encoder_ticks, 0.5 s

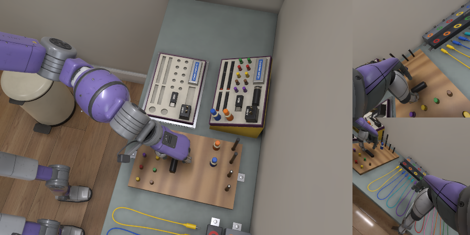R joints 24 33 -12 144 21 -103 33, 362 -192 129, -10 0 -99, 99 0 -10, 96, tips 15 -12 123, 21 106 124, 4 106 125, -13 107 122. L joints 51 26 -40 100 18 -72 34, 538 109 41, 0 0 -100, -99 15 0, 26, tips 15 -18 124, 15 -76 125, 6 -43 74, -10 -40 66. Torso joints 449. Base. Camera 572 -119 914, -4 37 -93, 100 7 -2
2323,2419,1914,3685,2285,871,2427,96,15,-12,123,21,106,124,4,106,125,-13,107,122,2631,2349,1590,3180,2252,1229,2433,26,15,-18,124,15,-76,125,6,-43,74,-10,-40,66,449,0,0,2048

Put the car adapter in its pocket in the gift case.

2323,2419,1914,3685,2285,872,2427,96,15,-12,123,21,106,124,4,106,125,-13,107,122,2624,2346,1586,3165,2246,1250,2429,26,15,-18,124,15,-76,125,6,-43,74,-10,-40,65,449,0,0,2048
